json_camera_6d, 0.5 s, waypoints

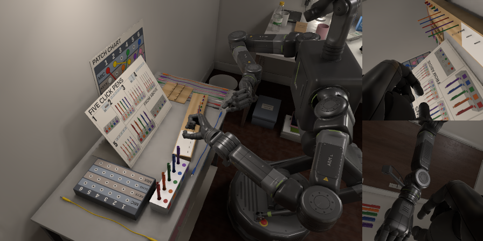R 176 -48 1024, -87 46 -16, 37 42 -83, 4, tips 15 33 124, 16 61 125, 6 43 75, -10 40 66, -21 39 60. L 8 33 1029, -90 4 44, -30 67 -68, 4, tips 17 -33 107, 18 -61 108, 6 -43 74, -10 -40 66, -21 -39 60. Base. Camera 1695, 0 -71 -70
{"right": {"position": [0.176, -0.048, 1.024], "rotation": [0.318, 0.782, 0.536, 0.374, 0.416, -0.829], "gripper": 0.004, "thumb": [0.015, 0.033, 0.124], "index": [0.016, 0.061, 0.125], "middle": [0.006, 0.043, 0.075], "ring": [-0.010, 0.040, 0.066], "little": [-0.021, 0.039, 0.060]}, "left": {"position": [0.008, 0.033, 1.029], "rotation": [0.322, 0.742, 0.588, -0.296, 0.669, -0.681], "gripper": 0.004, "thumb": [0.017, -0.033, 0.107], "index": [0.018, -0.061, 0.108], "middle": [0.006, -0.043, 0.074], "ring": [-0.010, -0.040, 0.066], "little": [-0.021, -0.039, 0.060]}, "base": [0.000, 0.000, 0.000]}

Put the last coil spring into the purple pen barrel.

{"right": {"position": [0.176, -0.049, 1.024], "rotation": [0.318, 0.782, 0.536, 0.375, 0.416, -0.829], "gripper": 0.004, "thumb": [0.015, 0.033, 0.124], "index": [0.016, 0.061, 0.125], "middle": [0.006, 0.043, 0.075], "ring": [-0.010, 0.040, 0.066], "little": [-0.021, 0.039, 0.059]}, "left": {"position": [0.048, 0.020, 1.165], "rotation": [0.291, 0.805, 0.518, -0.550, 0.583, -0.598], "gripper": 0.004, "thumb": [0.017, -0.033, 0.107], "index": [0.018, -0.061, 0.108], "middle": [0.006, -0.043, 0.074], "ring": [-0.010, -0.040, 0.066], "little": [-0.021, -0.039, 0.059]}, "base": [0.000, 0.000, 0.000]}
